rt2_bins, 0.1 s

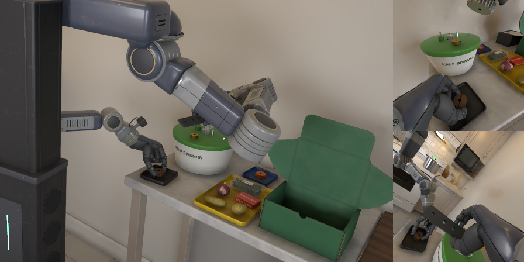R 392 -250 1052, 13 41 -90, 29 85 43, 27, tips 15 25 124, 24 68 125, 6 67 125, -10 43 56, -22 41 51. L 360 -136 845, -15 -50 -85, -96 29 0, 20, tips 15 -23 124, 15 -71 125, 6 -45 63, -10 -42 56, -22 -42 51. Base. Camera -841 -644 1518, 88 29 -37, 36 -93 12

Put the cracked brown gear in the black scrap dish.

0 128 128 128 128 128 128 223 128 128 128 128 128 128 128 128 128 128 128 128 128 128 128 128 129 137 129 128 131 184 128 130 128 128 125 128 128 128 130 128 128 129 128 128 128 128 128 128
